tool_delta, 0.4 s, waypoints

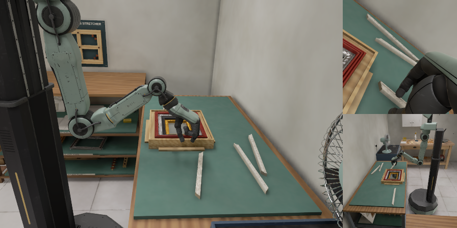R 87 504 899, 3 100 -7, 99 -4 -10, 12, tips 19 34 149, 21 78 150, 8 52 89, -13 49 80. Base. Camera 614, 1 40 92, 100 -4 0

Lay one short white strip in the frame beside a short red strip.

R432552516500506506501t500500500i500500500m500500500r500500500 B500500500
